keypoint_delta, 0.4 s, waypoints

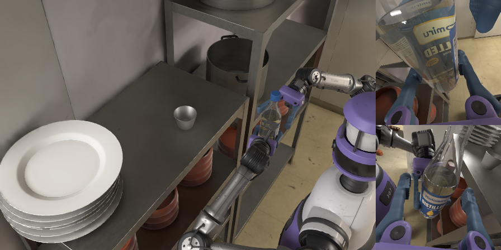R 290 936 979, -66 27 -71, -73 0 68, 100. L 278 1004 968, 37 34 87, 92 0 -39, 63. Camera 2258, 0 71 71, 100 0 0

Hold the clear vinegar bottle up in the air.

R515444506507531505519569525 L500498499490501504508500496
